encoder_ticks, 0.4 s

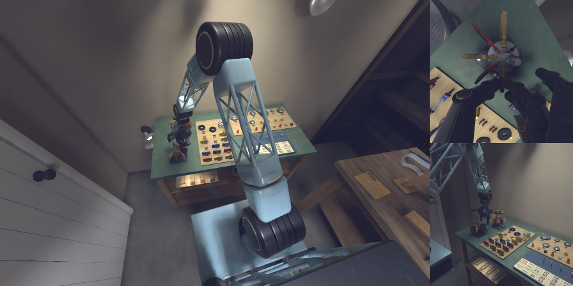R joints -6 43 13 108 2 26 -26, 678 229 97, 3 18 -98, 77 63 14, 3, tips 0 -13 176, 30 79 178, 0 13 178, -30 19 178. Torso joints 559. Camera 13 184 904, 60 -16 -79, -26 -96 0
1979,2532,2198,3272,2067,2349,1756,3,0,-13,176,30,79,178,0,13,178,-30,19,178,559

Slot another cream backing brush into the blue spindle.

1979,2531,2199,3272,2067,2349,1756,23,0,-26,175,30,79,178,0,22,178,-30,19,178,559
